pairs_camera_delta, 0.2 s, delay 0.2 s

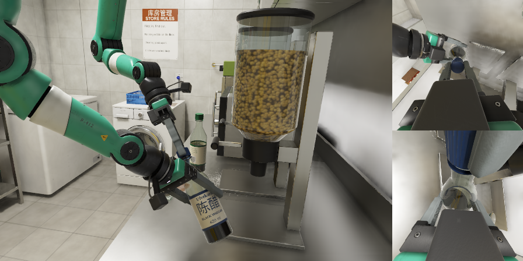R 24 164 597, 66 55 51, 75 -48 -45, 62. L -35 54 619, 42 88 -25, 8 23 97, 30. Base. Camera 431, 3 -96 -27

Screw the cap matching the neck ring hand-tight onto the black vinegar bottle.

R: position x=-4 y=-1 z=+6 rotation rx=+0.2 ry=-1.0 rz=+0.8 grip=-10 | L: position x=-3 y=+1 z=+4 rotation rx=+1.5 ry=+0.6 rz=+0.0 grip=+14 | base forward=+0 left=+0 turn_left=+0.0
